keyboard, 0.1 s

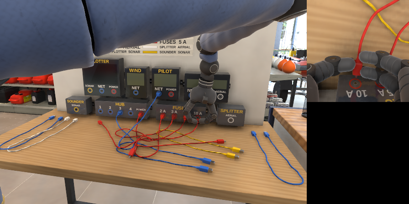R 199 371 951, -11 98 14, -98 -13 16, 7, tips 0 -16 158, 15 11 159, -15 15 160. Base. Camera 413, 0 28 96, 100 0 0

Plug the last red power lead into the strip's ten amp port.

> d1 f1 w5 x7
